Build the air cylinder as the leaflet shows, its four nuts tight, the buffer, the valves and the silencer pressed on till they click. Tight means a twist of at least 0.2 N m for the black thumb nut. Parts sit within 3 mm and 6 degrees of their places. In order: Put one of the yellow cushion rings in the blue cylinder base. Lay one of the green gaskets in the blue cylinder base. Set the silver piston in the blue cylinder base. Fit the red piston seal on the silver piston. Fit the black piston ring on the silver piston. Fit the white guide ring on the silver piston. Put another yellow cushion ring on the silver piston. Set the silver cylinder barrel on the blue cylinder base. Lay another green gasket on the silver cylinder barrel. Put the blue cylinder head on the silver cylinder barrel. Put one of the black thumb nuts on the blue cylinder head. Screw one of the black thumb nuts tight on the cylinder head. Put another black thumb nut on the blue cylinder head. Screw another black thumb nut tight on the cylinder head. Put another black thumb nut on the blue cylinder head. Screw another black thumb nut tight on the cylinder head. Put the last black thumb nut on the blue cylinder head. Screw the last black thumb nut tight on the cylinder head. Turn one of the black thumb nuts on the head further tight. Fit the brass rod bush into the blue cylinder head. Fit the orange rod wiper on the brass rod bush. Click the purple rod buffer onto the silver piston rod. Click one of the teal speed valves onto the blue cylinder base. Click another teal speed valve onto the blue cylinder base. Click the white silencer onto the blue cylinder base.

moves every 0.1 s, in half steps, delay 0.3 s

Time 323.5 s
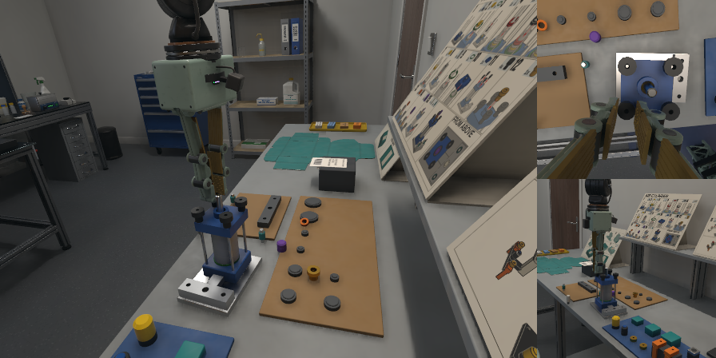C524 R467564386500600500452500412024e398388357

R500504500500584500500
R500504500500584500500
R500506500500584500500
R500506500500584500500
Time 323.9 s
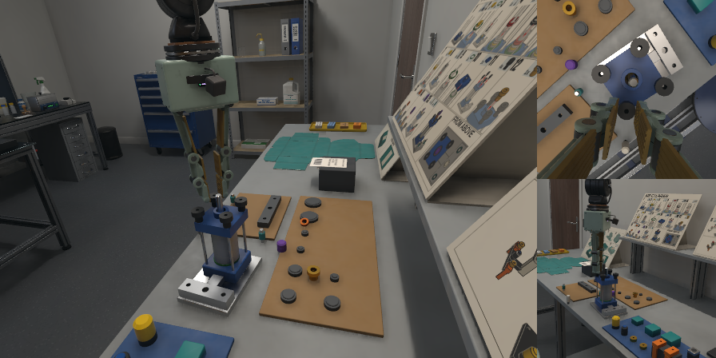C524 R467564386500600500407500462024e398388357

R500506500500582500500
R500506500500584500500
R500506500500584500500
R500506500500584500500
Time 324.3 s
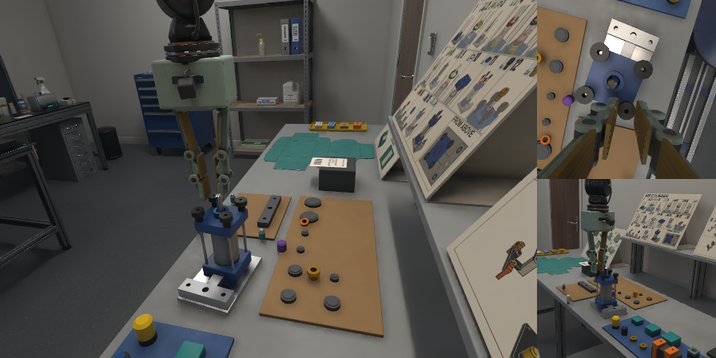C524 R467564386500600500402500522024e398388357

R500506500500584500500
R500506500500584500500
R500506500500584500500
R500506500500584500500
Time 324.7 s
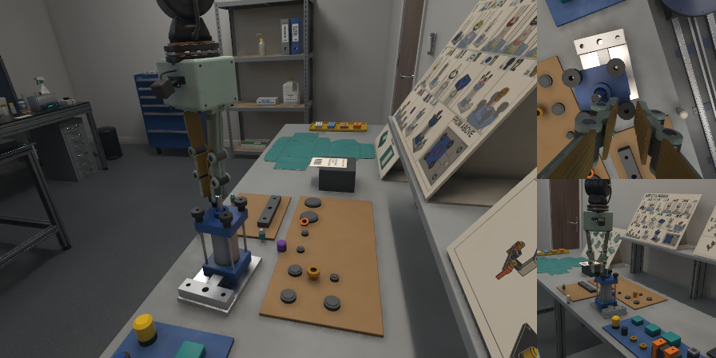C524 R467564386500600500432500573024e398388357

R500506500500584500500
R500506500502584499500
R502504499502586499500
R502504499500586500500
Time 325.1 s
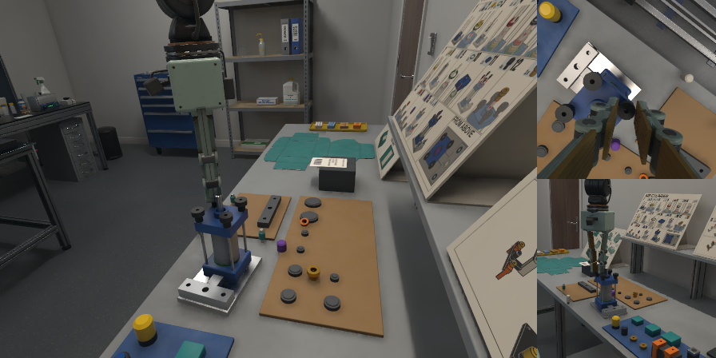C524 R467564386500600500478500598024e398388357

R500504500501584502500
R500502500500584500500
R500502500500584500500
R500502500500586500500
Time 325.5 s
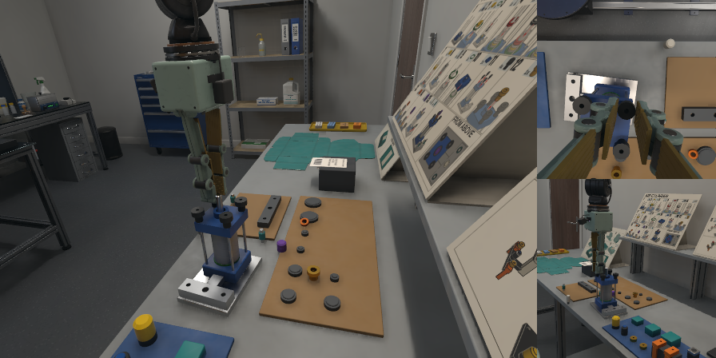C524 R467564385500600500545500589024e398388357

R500502500500584500500
R501502502502584499500
R501502502500586500500
R500502500500586500500
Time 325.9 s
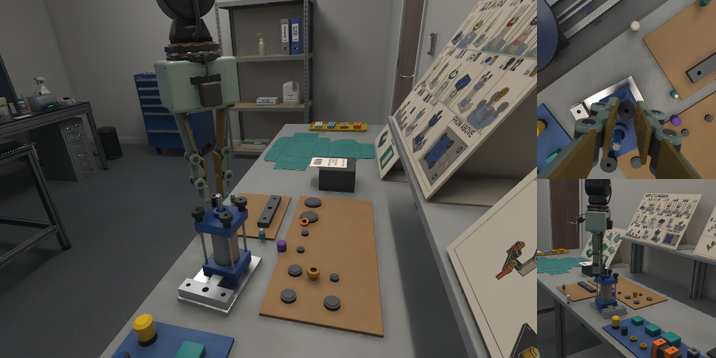C524 R467564385500600500584500555024e398388357

R500502500500586500500
R500502500500584500500
R500500500500584500500
R502500499500584500500
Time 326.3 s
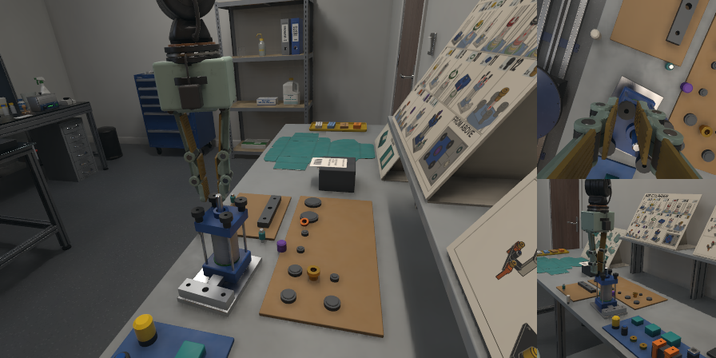C524 R467564385500600500599500489024e398388357

R502500499500578500500
R502500499500548500500
hold
hold
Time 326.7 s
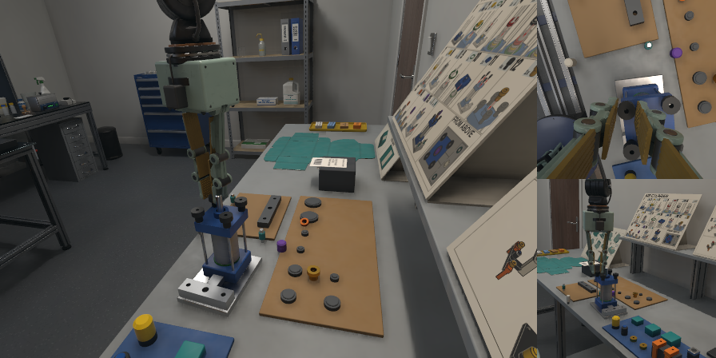C524 R467564385500600500580500440025e398388357

R502500499499502498514
R502500499499502498507
R500500500500500500500
hold
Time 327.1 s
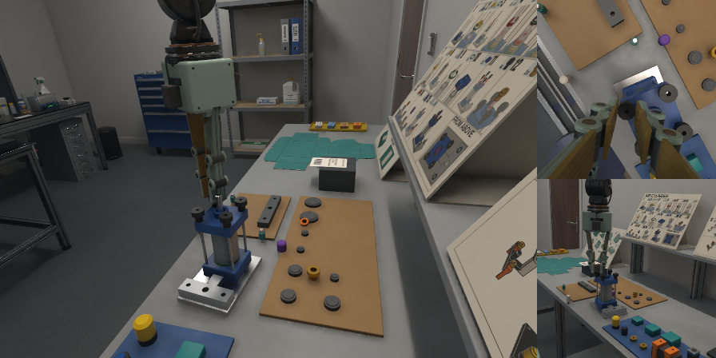C524 R467565385499600500560500420024e398389357

R500500500
hold
hold
hold
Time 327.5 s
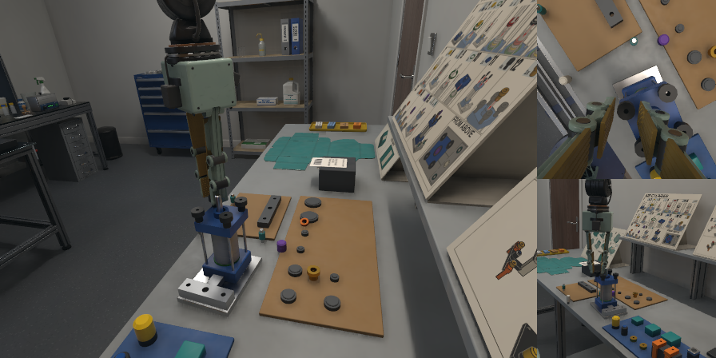C524 R467565385500600500560500420031e398388357

hold
hold
R500502500
hold
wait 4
